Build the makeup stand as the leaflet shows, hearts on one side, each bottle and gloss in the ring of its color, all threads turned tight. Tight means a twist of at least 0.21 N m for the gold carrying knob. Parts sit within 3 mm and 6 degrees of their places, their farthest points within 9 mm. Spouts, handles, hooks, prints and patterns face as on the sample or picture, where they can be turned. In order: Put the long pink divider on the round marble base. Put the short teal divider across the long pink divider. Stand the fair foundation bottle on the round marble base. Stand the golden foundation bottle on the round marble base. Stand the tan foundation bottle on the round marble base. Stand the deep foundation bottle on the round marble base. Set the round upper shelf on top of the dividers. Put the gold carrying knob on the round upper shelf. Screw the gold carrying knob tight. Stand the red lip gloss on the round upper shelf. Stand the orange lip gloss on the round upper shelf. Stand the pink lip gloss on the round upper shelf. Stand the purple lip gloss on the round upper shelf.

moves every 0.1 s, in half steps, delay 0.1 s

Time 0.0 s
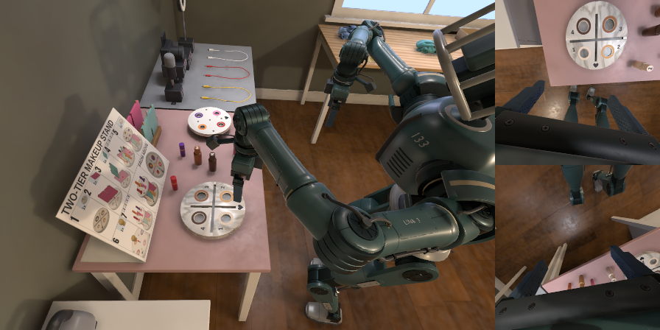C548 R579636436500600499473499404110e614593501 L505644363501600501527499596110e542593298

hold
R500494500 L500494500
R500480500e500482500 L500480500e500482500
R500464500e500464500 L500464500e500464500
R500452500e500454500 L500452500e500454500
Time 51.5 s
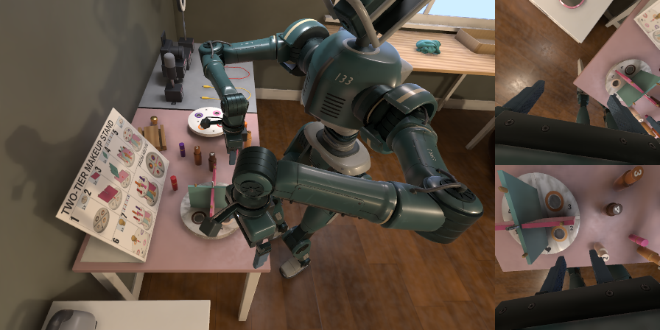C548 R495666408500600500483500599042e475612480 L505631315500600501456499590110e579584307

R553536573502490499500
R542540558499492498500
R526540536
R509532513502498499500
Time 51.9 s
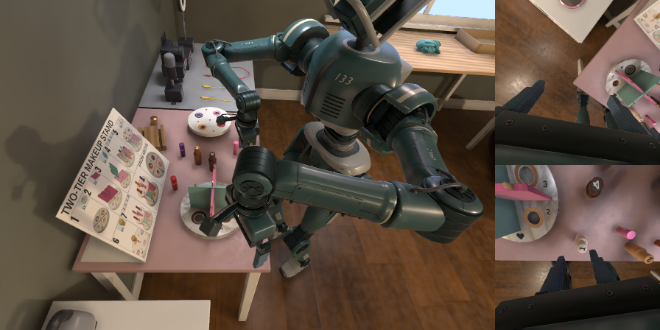C548 R507674424500600500474500597042e476617492 L505631315500600501456499590110e579584307

R502518503
R500508500
R500502500
hold
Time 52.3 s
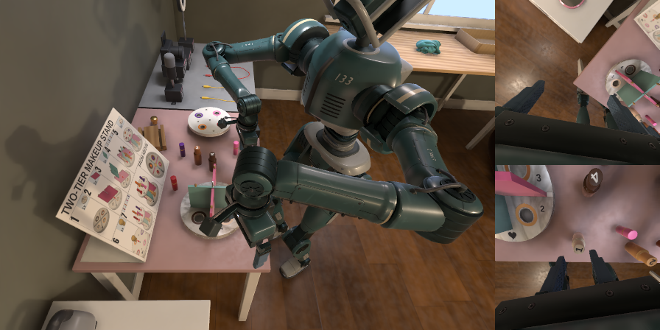C548 R507677425500600501474499597042e477619493 L505631315500600501456499590110e579584307

R500502500
R497512502
R495526504
R495538504
R497544502498500501500
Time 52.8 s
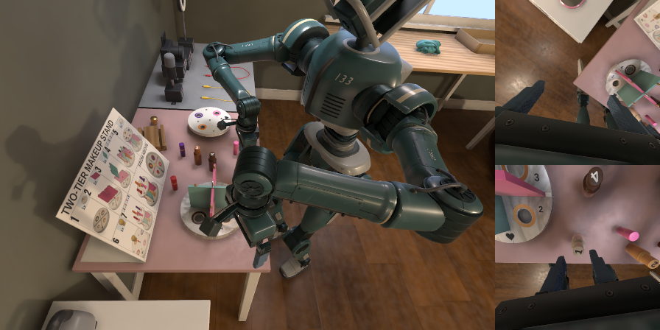C548 R507679425500600501474499597042e478620494 L505631315500600501456499590110e579584307

R501538502e504510502
R500528500
R500514500
hold
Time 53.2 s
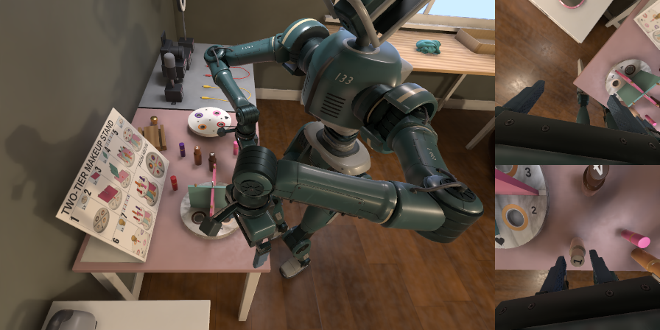C548 R506688426500600500474500597042e479623494 L505631315500600501456499590110e579583307

hold
R500500500500500500474
hold
hold
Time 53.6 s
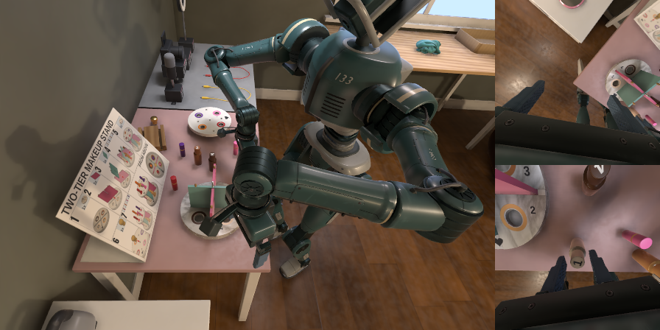C548 R506689426500600500474500597036e479623494 L505631315500600501456499590110e579583307

hold
hold
hold
R500500500500500500492
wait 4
R499480498
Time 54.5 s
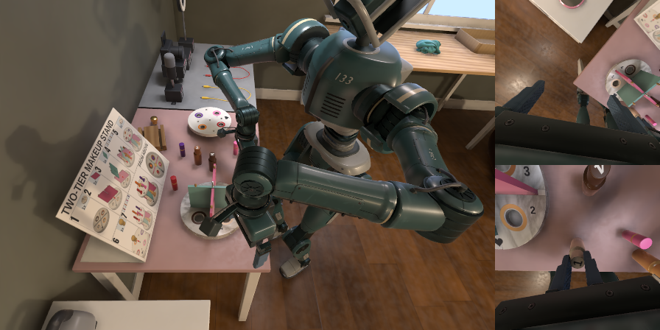C548 R506689426500600500474500597022e479623494 L505631315500600501456499590110e579583307

R499458496500502500500
R497430490500506500500
R495410479500508500500
R490404463500510500500
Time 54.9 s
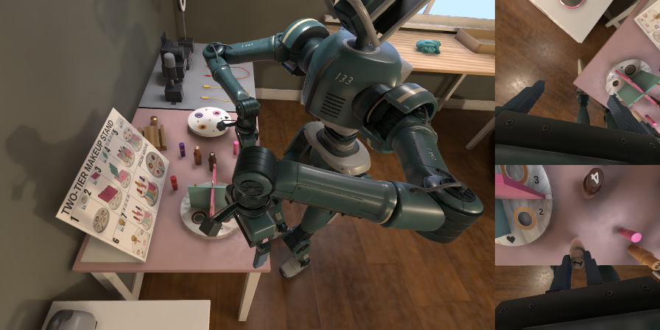C548 R506680425500600500476500597022e478620493 L505631315500600501456499590110e579583307

R487410448500512500500
R482420434500514500500
R479428424500516500500
R479438416500516500500e499460420
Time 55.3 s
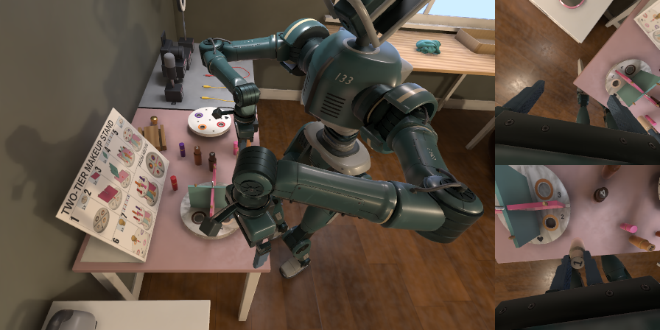C548 R504661415500600500484500599022e475612483 L505631315500600501456499590110e579583307

R478444412500516500500
R477444410500518500500
R477446410498518501500
R478452408498518501500
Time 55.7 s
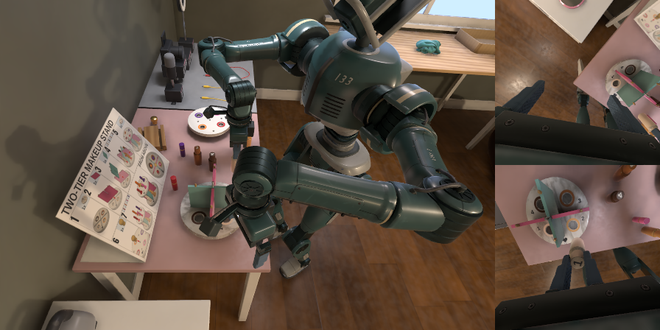C548 R499648396501600501497499600022e476604466 L505631315500600501456499590110e579584307

R477464410500518503500
R479492419500516503500
R482524431498514501500
R488562452498514501500
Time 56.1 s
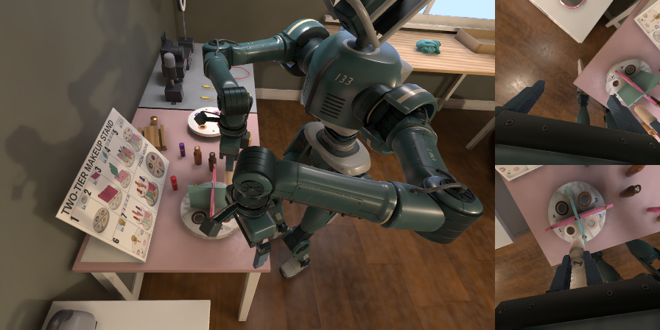C548 R495641377500600501510499600022e481598449 L505631315500600501456499590110e579584307

R493592473498514501500
R495606489498512501500
R499608498500510500500
R501602502500508500500
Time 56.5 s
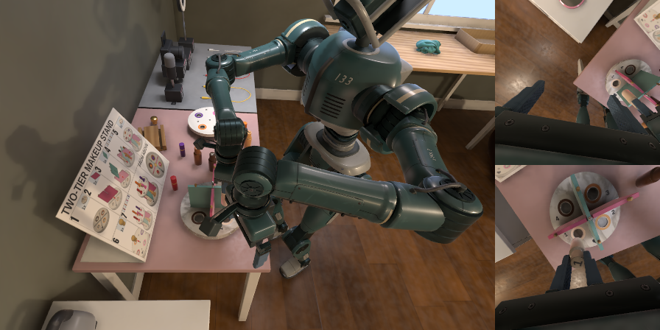C548 R493661370500600500521500598022e484606444 L505631315500600501456499590110e579584307

R501590502500508500500
R501568502
R500544500
R500520500498500501500
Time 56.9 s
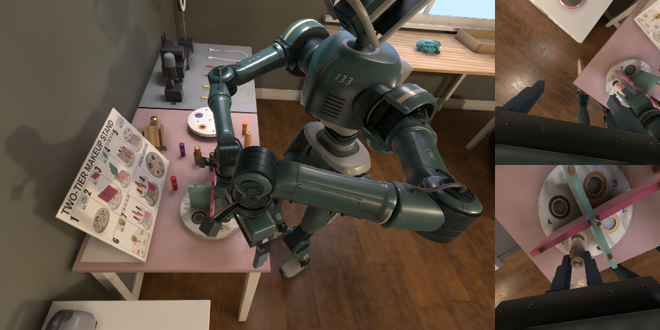C548 R493678370500600501525499597022e486616444 L505631315500600501456499590110e579584307

hold
hold
hold
R501510502
R502520503
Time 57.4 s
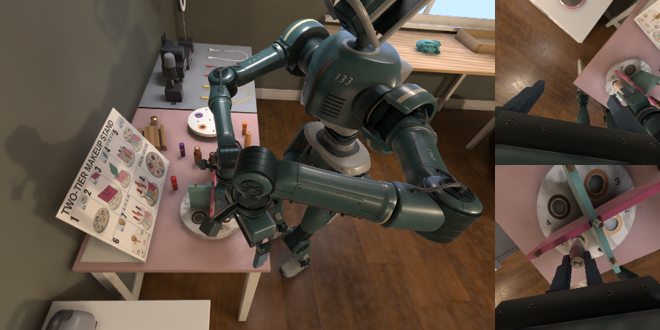C548 R493680370500600500525500597022e486617444 L505631315500600501456499590110e579584307

R501526504
R498522501
R500520500
R502516499
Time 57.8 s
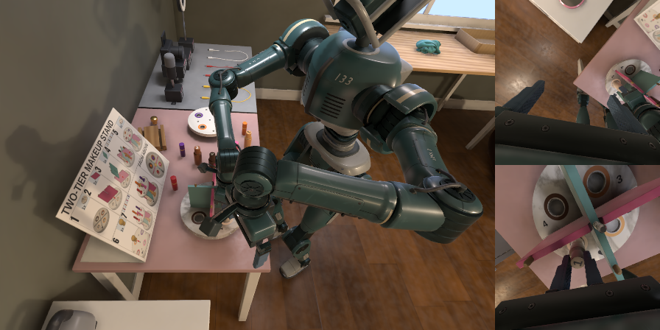C548 R493684371500600500525500597022e487620444 L505631315500600501456499590110e579584307

R500510500
R500506500
hold
hold
R500500500
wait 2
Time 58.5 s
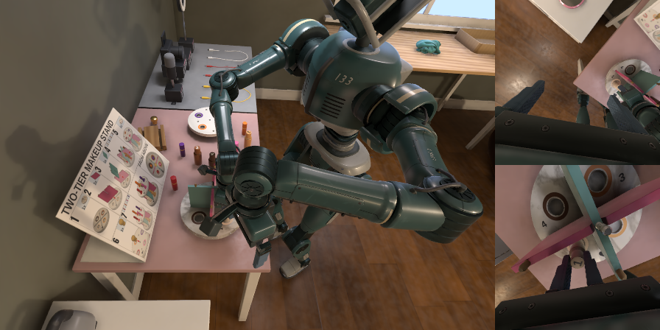C548 R493686370500600500525500597022e487620444 L505631315500600501456499590110e579584307

hold
R500500500500500500510
R500500500500500500509
hold
hold
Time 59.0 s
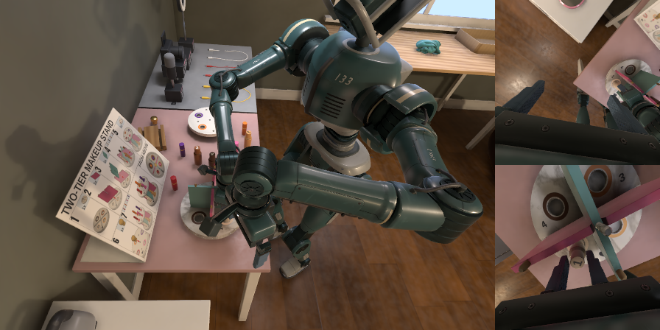C548 R493686370500600500525500597031e487620444 L505631315500600501456499590110e579584307

R500494500
R500480500
R500456500500498500500
R499424498500496497500
R500402500499492496511
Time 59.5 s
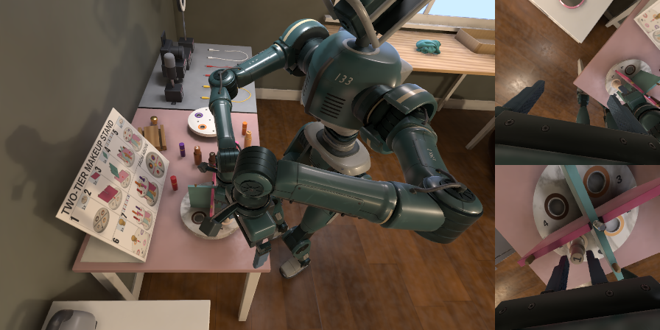C548 R493682371500600500525500597031e486618444 L505631315500600501456499590110e579584307

R501392504499488496500
R504398516499484496500
R508410539500482493500
R514432561500482493500
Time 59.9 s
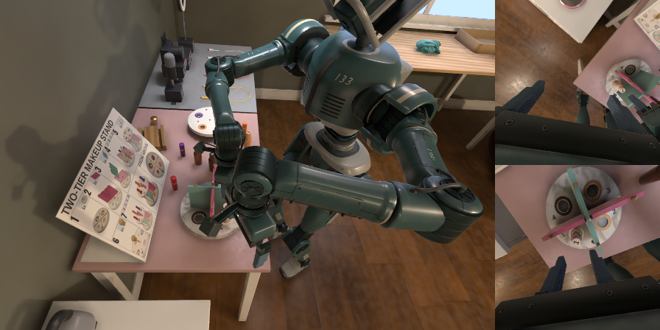C548 R494660372503600499516500599042e483608446 L505631315500600501456499590110e579584307

R519464585500480493500
R523492600501478492500
R523514607502476489500
R524526606502476489500
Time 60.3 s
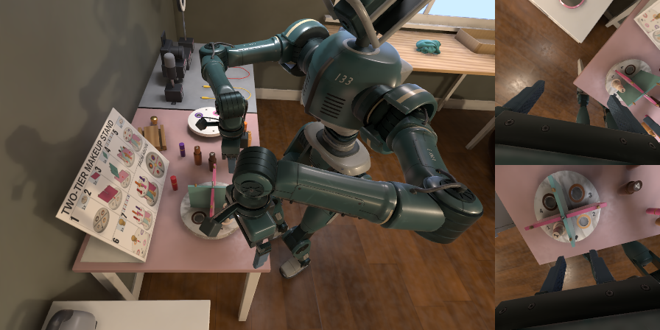C548 R497650386507600499503501600042e477605461 L505631315500600501456499590110e579584307

R524530606502474489500
R524530606503474490500
R524530606503474490500
R524530606503476490500
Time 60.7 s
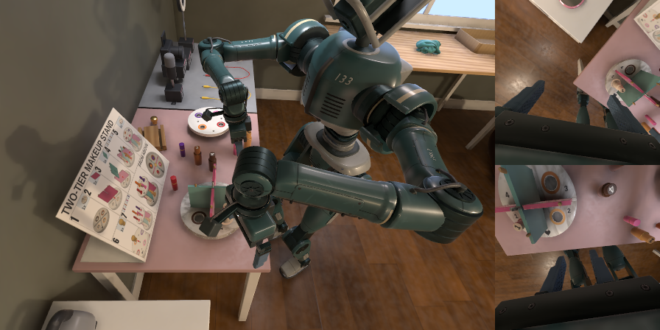C548 R502656411515599502483500599042e475610481 L505631315500600501456499590110e579584307

R526530607503476490500
R524528606503478490500
R524530606504478492500
R523530604504480492500
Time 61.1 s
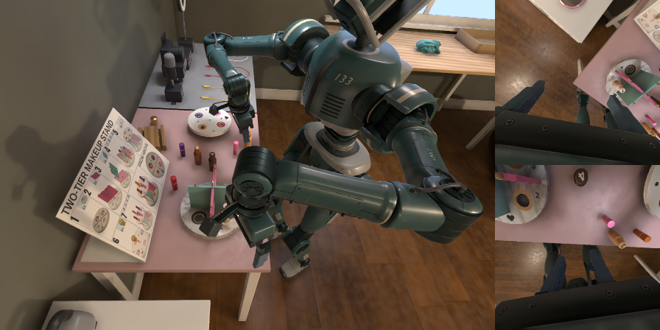C548 R507662434520598507466501594042e478613502 L505631315500600501456499590110e579584307

R522530602504482492500
R520534599504486495500
R519540588502488496500
R515542568502490496500
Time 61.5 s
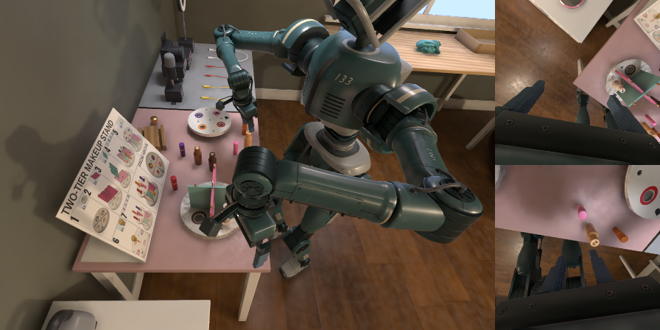C548 R512669455523597512454500589042e486613523 L505631315500600501456499590110e579584307

R509538536
R502530513
R500516503
hold
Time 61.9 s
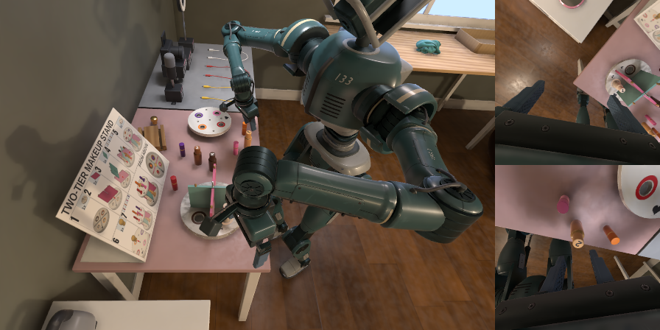C548 R514676465524596513450501587042e493614531 L505631315500600501456499590110e579584307

hold
R497514500
R495530504
R498540504
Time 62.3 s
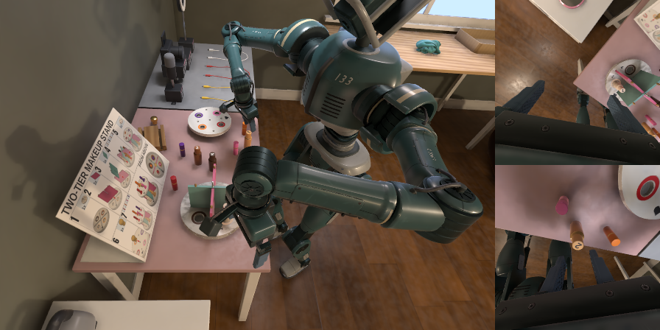C548 R514679465524596514450500587042e493614531 L505631315500600501456499590110e579584307

R500542503
R500538500
R499528498
R500516500
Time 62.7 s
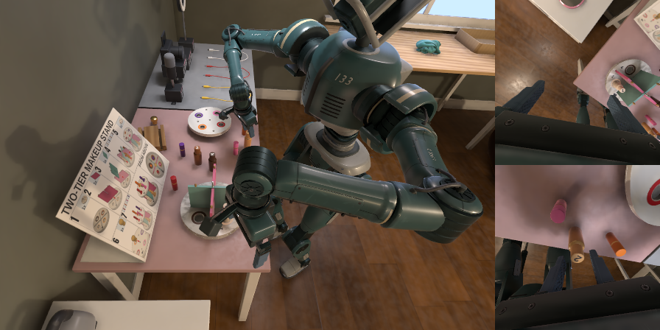C548 R513687465524596514450500587042e493617530 L505631315500600501456499590110e579584307

hold
hold
R500500500501500502473
hold
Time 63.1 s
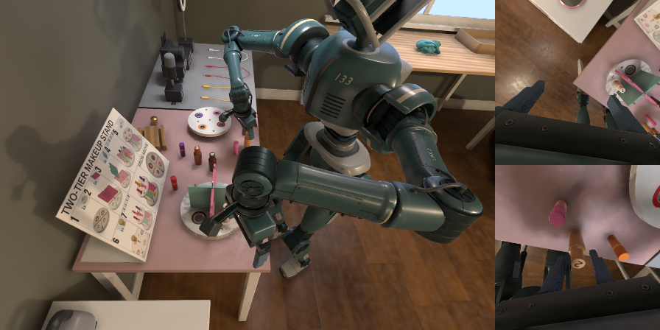C548 R513689465524596514450500587042e493618530 L505631315500600501456499590110e579584307

hold
hold
hold
hold
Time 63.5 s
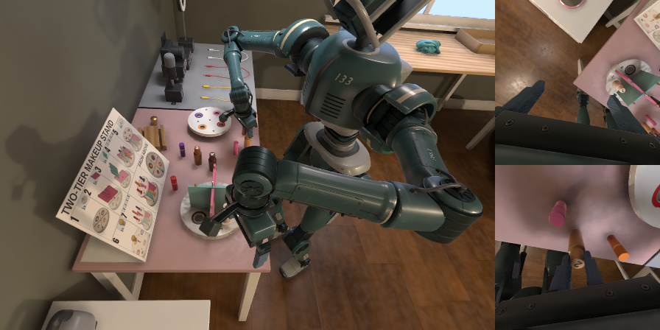C548 R513689465524596514450499587022e493618530 L505631315500600501456499590110e579584307

R500500500500500500492
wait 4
R499484496500496500500
R501468487500488500500
R508462463500472500500e464500454
R513466439500456500500
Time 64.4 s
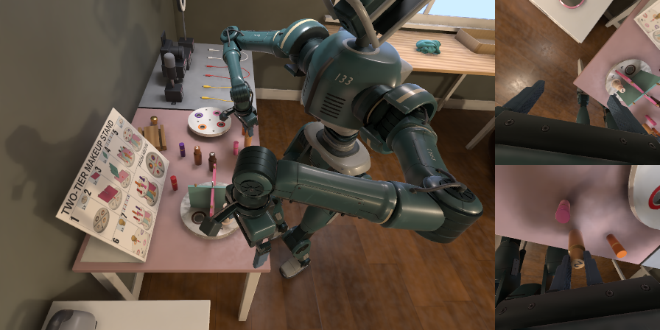C548 R513686464523596515447500585022e492618529 L505631315500600501456499590110e579584307

R512474427500442500500
R512482427499436498500
R510488431499434498500
R507490438500434500500
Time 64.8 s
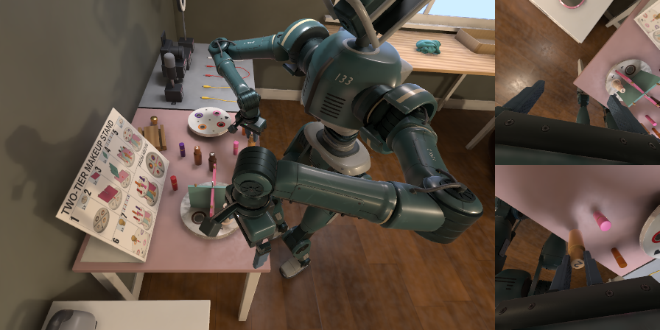C548 R516680449515596524415500553022e482622508 L505631315500600501456499590110e579584307

R504492440500432500500
R500492441500434500500e485488407
R495494442500434500500e484464410
R491492443498434501500e490462418
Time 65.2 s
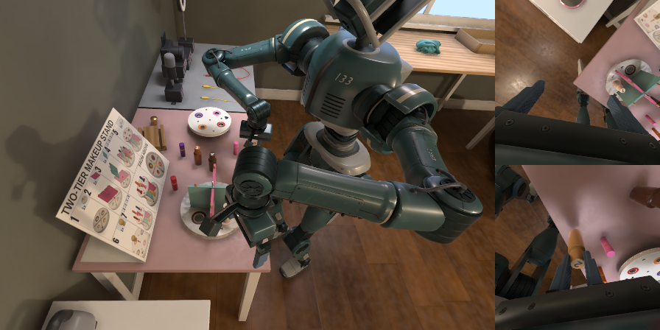C548 R517678438504596528401500512022e477622487 L505631315500600501456499590110e579584307

R486492443498432501500e497470431
R482492444499432498500
R477492445500434500500
R475492444500434500500
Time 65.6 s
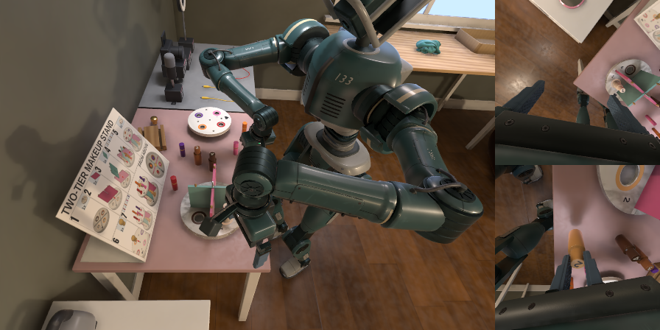C548 R514677425490596526407500463022e476615471 L505631315500600501456499590110e579584307

R469492446500434500500
R466492446500432500500
R460492445500432500500
R457492444500432500500
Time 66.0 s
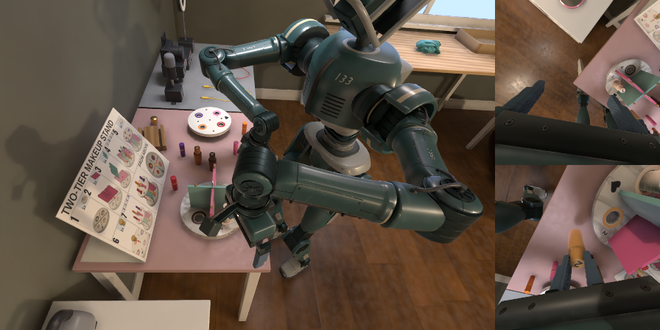C548 R507675412478596517441500420022e477610464 L505631315500600501456499590110e579584307

R451494439500434500500
R450498435500436500500
R453508438500444500500
R458516449500458500500
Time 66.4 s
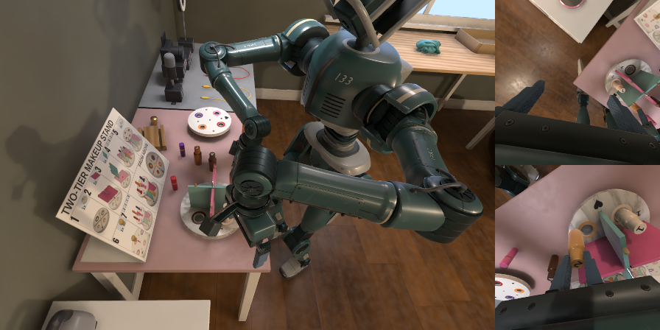C548 R498674401473596506479500402022e477606461 L505631315500600501456499590110e579584307

R475524469500474500500
R492528489500488500500
R500520500
hold
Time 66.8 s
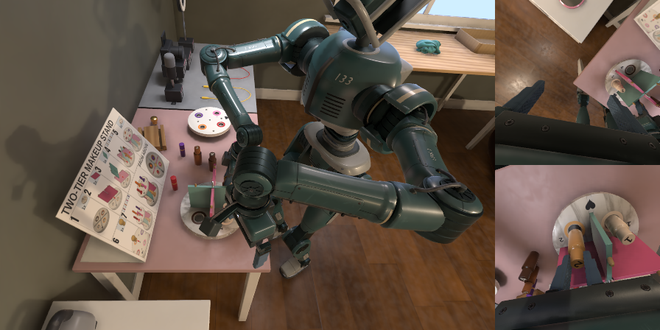C548 R492679393473596500500500400022e478607459 L505631315500600501456499590110e579584307

hold
R500500500500500500500
hold
R501510502
R502520503
R501524502
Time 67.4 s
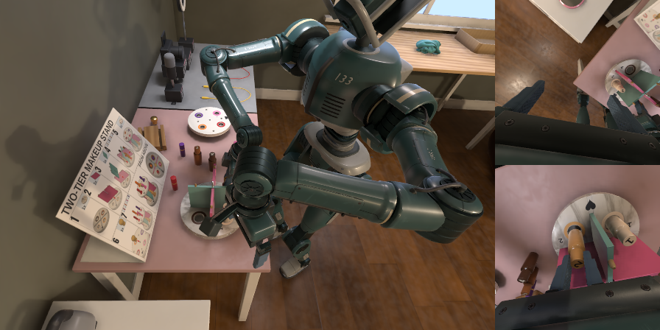C548 R492680393472596500500500400022e478608459 L505631315500600501456499590110e579584307

R500524500
R500522500
R503518500
hold
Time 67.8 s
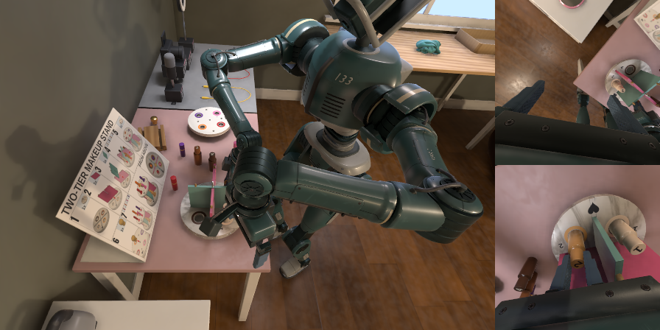C548 R492686394472596500500500400022e478611458 L505631315500600501456499590110e579584307

R500504500
hold
hold
R500500500
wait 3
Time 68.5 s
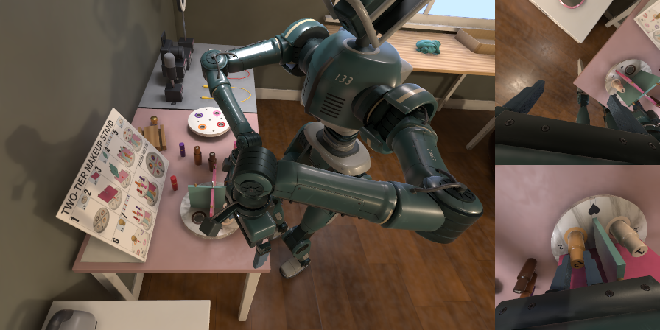C548 R492686394472596500500500400022e479611458 L505631315500600501456499590110e579584307

R500500500500500500510
R500500500500500500509
hold
hold
R500494500
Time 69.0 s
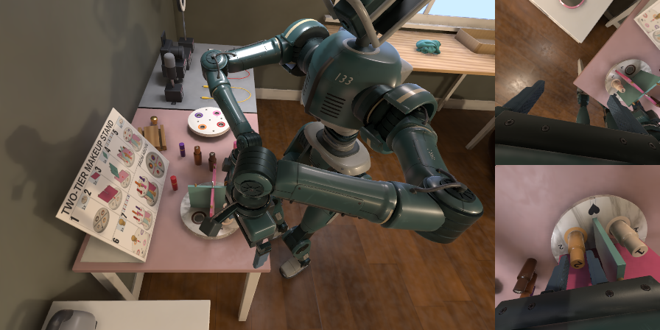C548 R492686394472596500500500400031e479611458 L505631315500600501456499590110e579584307

R500476500
R497450502499504498500
R493422510499512496500
R483410527500522493511
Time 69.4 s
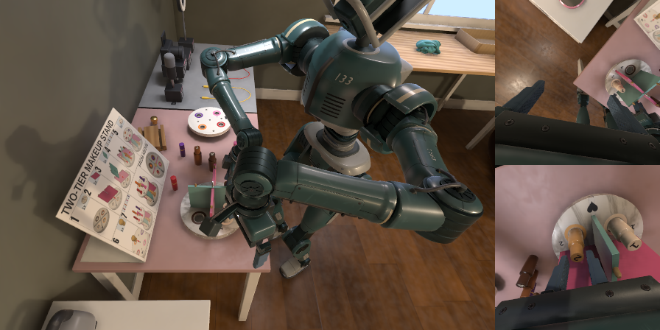C548 R492681394473596500499500400031e478608459 L505631315500600501456499590110e579584307

R467418551500530490500
R453440571498536487500
R444466583497542485500
R439486590497544485500
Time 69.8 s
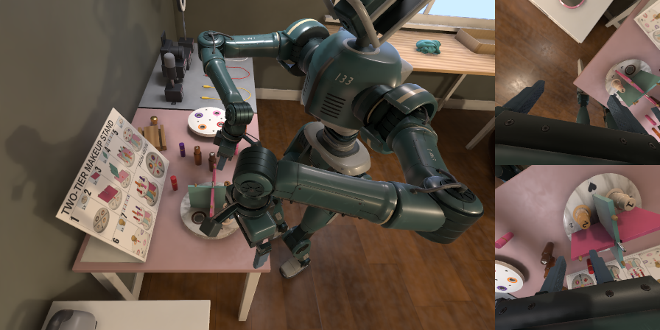C548 R486664404480598504479499402042e474600472 L505631315500600501456499590110e579584307

R436498593497544485500
R436508593495544486500
R437518590493542487500
R444532583493536490500
